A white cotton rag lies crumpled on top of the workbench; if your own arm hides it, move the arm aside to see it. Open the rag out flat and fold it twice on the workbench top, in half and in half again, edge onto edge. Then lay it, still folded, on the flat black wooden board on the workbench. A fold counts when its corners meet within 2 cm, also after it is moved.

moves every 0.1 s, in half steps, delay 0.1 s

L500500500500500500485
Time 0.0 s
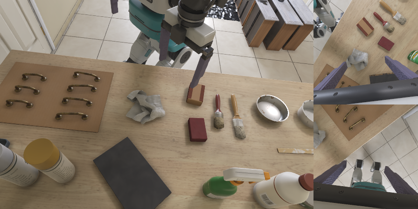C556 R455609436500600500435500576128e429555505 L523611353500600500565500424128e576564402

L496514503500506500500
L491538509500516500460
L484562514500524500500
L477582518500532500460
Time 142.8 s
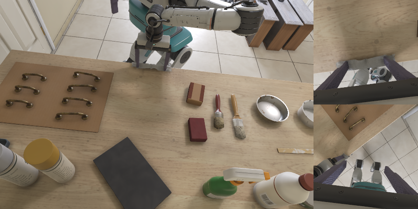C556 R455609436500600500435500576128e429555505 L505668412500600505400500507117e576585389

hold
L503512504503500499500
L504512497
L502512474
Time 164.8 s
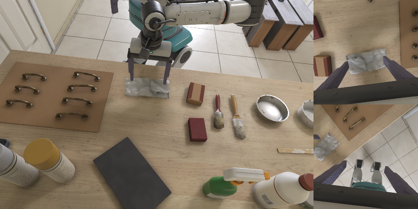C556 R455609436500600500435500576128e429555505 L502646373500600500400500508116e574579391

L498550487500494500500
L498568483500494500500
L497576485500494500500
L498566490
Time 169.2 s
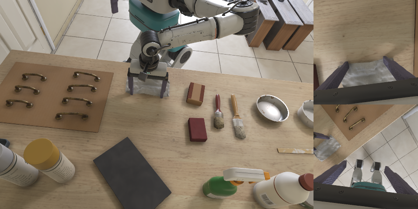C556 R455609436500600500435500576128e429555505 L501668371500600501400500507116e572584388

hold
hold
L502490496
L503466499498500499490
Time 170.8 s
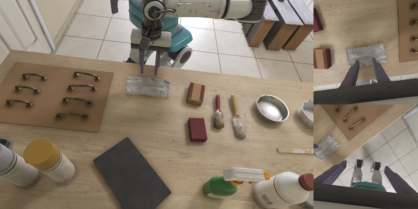C556 R455609436500600500435500576128e429555505 L502643381500600500400500507037e576577393

L524524506500462500491
L534534509502444501500
L543540509501432498491e540556501
L546542511501426498500
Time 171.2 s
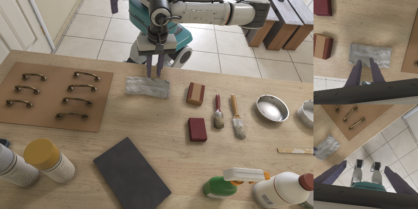C556 R455609436500600500435500576128e429555505 L508649382500600501403500474019e581582393

L546544511501426498496
L538548509501440498500
L526552507502458496500
L514548503502478496500
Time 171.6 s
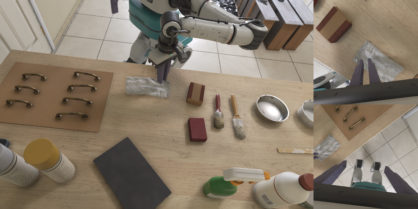C556 R455609436500600500435500576128e429555505 L516660384500600502427501432015e589602393

L506542501
L503534499498500499500
L502526501498500499512
L504514505
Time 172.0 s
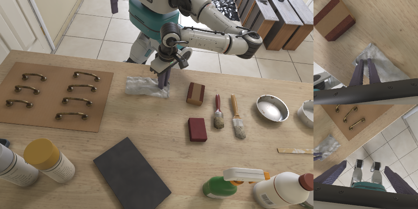C556 R455609436500600500435500576128e429555505 L518668384501600502432502427015e590612393

L509510509500500500524
L510510512
L511510513503500499536
L511510513e501520507
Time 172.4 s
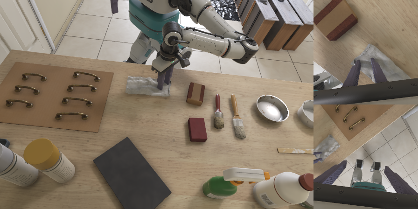C556 R455609436500600500435500576128e429555505 L519668386500600500432501427046e591619394

L511510513e507512508
L509510509e502510505
L506510505
hold
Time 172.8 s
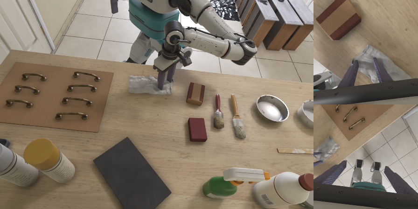C556 R455609436500600500435500576128e429555505 L520668387500600501432501427050e591623396

hold
hold
L503486504501502498500
L497464501500506500497
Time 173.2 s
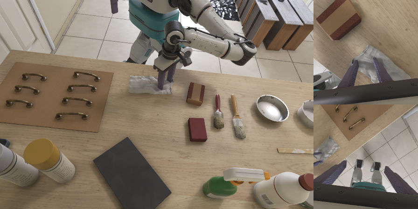C556 R455609436500600500435500576128e429554505 L521668387501600501432501427051e591623396

L480452492499526502500
L464452483499550502500
L453456478500564500500e475352492
L447462477499568502500e457374496
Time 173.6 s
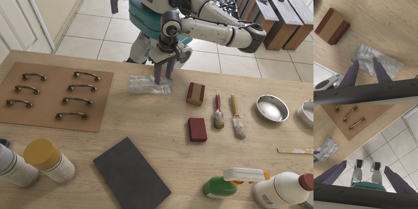C556 R455609436500600500435500576128e429554505 L516658385501600500415501447047e590605393

L444466478501570503500e451406495
L448466478501566503497e451432495
L457472482499554502500e458458494
L471482487499538502500
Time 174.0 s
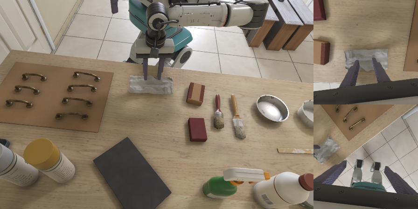C556 R455609436500600500435500576128e429555505 L504650380501600500400501494044e579582392

L486490493499520502500
hold
hold
hold
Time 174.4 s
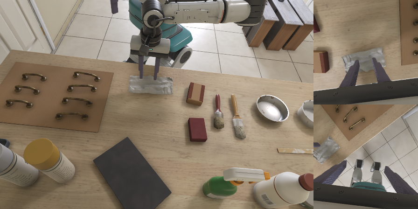C556 R455609436500600500435500576128e429555505 L501648379500600500400500508044e575579392

L514508507501482498497
L530516516501462498490
L547524522501444498500
L556528527502434496484
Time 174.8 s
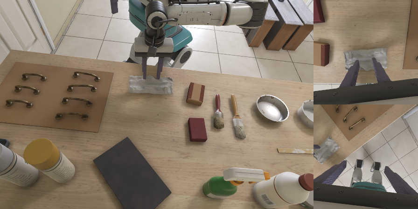C556 R455609436500600500435500576128e429555505 L506651381501600500401501488038e578581392

L560528529503428495500
L560530529503428495496
L548538525502442496500
L532544517502460496500e512624504
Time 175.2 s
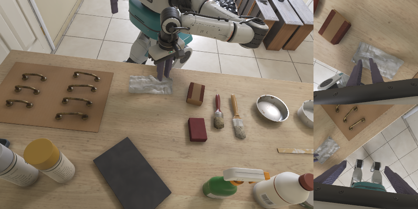C556 R455609436500600500435500576128e429555505 L518657387502600503420503440024e589601393

L519544507500478496500e507566508
L510540503
L502532501
L502526501501502498509e504508505
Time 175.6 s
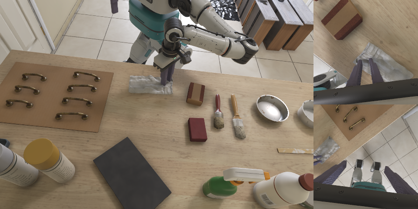C556 R455609436500600500435500576128e429555505 L522667389503600503429505429024e591620395

L503514504e504506505
L506510505500500500518e503510506
L509510509503500499500e505514507
L512510511504500497527e503512506
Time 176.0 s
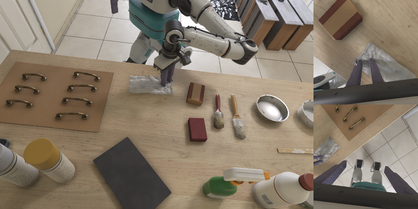C556 R455609436500600500435500576128e429555505 L522668389503600502429503429028e592622396

L509510509e506506505
L508510506e509502505
L508510506e505500503
L506510505504500497500e505502503
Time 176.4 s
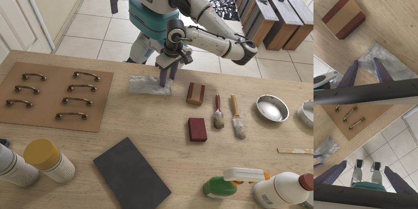C556 R455609436500600500435500576128e429555505 L523668391502600502429503429051e593624397

L504510505499502502500e506516510
L504512505495502504500e508528515
hold
hold
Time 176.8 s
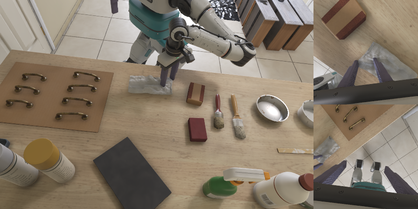C556 R455609436500600500435500576128e429555505 L523668391499600499429498430051e594627399

hold
L504490502e503490499
L500470500500502500497e497468492
L481454493500520500500e493436478
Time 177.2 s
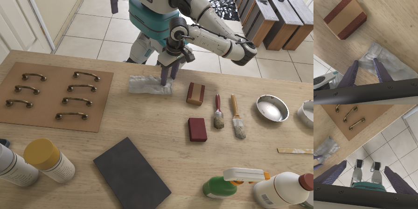C556 R455609436500600500435500576128e429555505 L524666391500600500429500430051e594626399

L463450485500542500500
L453454478500556500500
L448460475502562501500
L445464476502562501500
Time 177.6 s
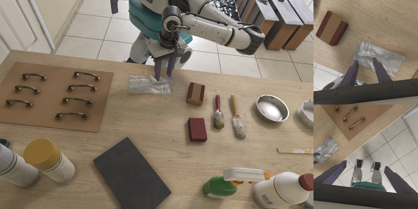C556 R455609436500600500435500576128e429555505 L516656388501600500410501457048e590607393

L447466477499558502496
L458472481499548502500
L471482487499534502500
L486492493499516502500
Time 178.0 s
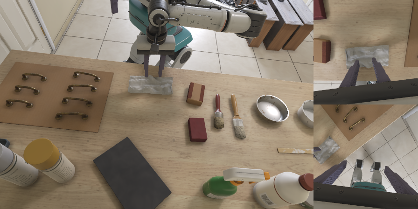C556 R455609436500600500435500576128e429555505 L505649383501600500400501496044e580589390

hold
hold
L500500500500500500500
hold
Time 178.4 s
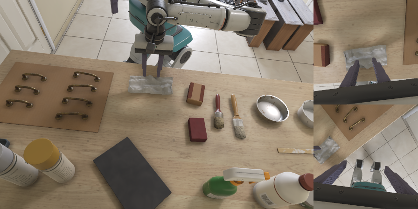C556 R455609436500600500435500576128e429555505 L504649383500600500400500500044e579587390

L500504500
L503524508
L506546514500502500500
L506562514
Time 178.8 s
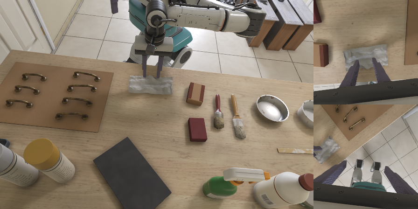C556 R455609436500600500435500576128e429555505 L505652384501600500400501500044e579588390

L503568511
L501556507
L501542503
L500530500
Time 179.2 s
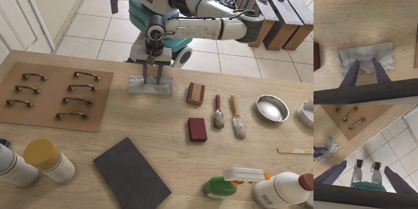C556 R455609436500600500435500576128e429555505 L505665386500600500400500501044e580592389

L500524500
L500512500500500500497
L500512500502500501493
hold
